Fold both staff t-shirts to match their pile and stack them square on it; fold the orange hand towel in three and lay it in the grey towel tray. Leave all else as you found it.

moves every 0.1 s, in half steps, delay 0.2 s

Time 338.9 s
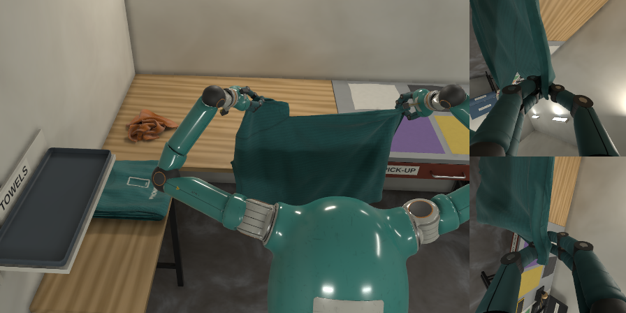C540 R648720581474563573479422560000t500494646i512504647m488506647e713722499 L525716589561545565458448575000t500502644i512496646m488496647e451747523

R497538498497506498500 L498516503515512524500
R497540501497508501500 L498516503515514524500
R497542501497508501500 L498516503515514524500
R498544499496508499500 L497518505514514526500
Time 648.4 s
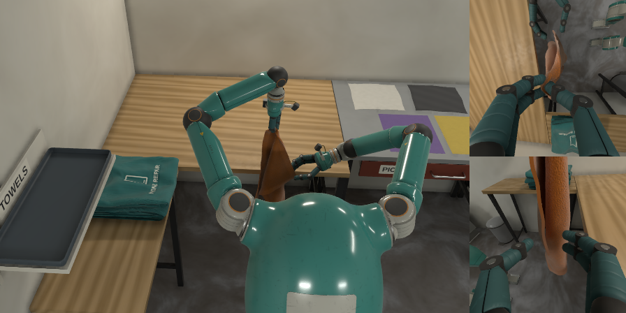C540 R563800592409541489488500599046t500468646i512531646m488531647e654730554 L540749591501599514478513403000t500503645i512489646m488490646e475715555

R488504500
hold
R500500500
hold
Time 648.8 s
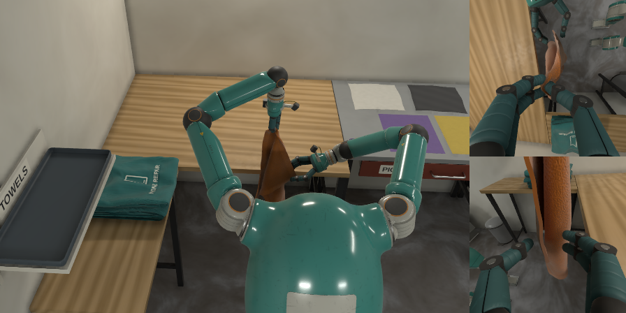C540 R561801592409541489488500599046t500468646i512531646m488531647e653731555 L540749591501599514478513403000t500503645i512489646m488490646e475715555

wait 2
Rt500505500i500496500m500495500
hold
Rt500505500i500496500m500495500
Rt500505500i500496500m500495500
Rt500505500i500496501m500495500
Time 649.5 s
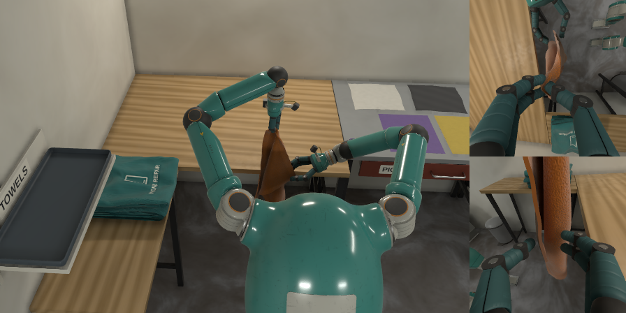C540 R561801592409541489488500599036t500473646i512527646m488526647e653731555 L540749591501599514478513403000t500503645i512489646m488490646e475715555

Rt500505500i500496501m500495500
Rt500505500i500495500m500495500
Rt500505500i500494500m500495500
Rt500505500i500494500m500495500
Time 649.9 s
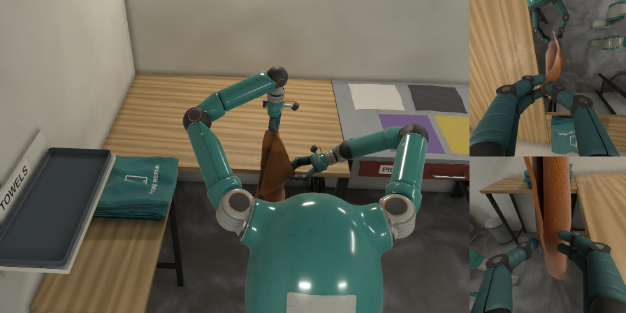C540 R561801592409541489488500599027t500478646i512523647m488521647e653731555 L540749591501599514478513403000t500503645i512489646m488490646e475715555

Rt500505500i500495500m500495500
Rt500505500i500494500m500495500
Rt500505500i500494500m500495500
Rt500505500i500494500m500494500
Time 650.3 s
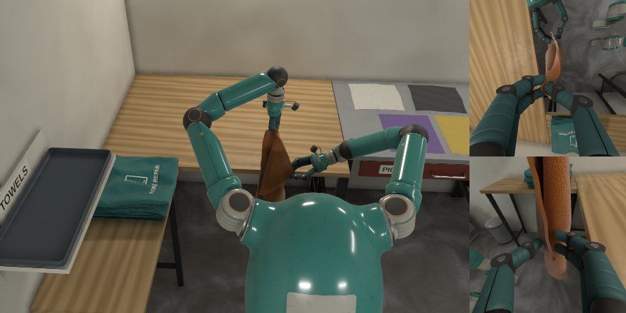C540 R561801592409541489488500599013t500485646i512516647m488515647e653731555 L540749591501599514478513403000t500503645i512489646m488490646e475715555

Rt500505500i500494500m500494500
Rt500505500i500494500m500494500
Rt500505500i500494500m500494500
Rt500505500i500494500m500494500
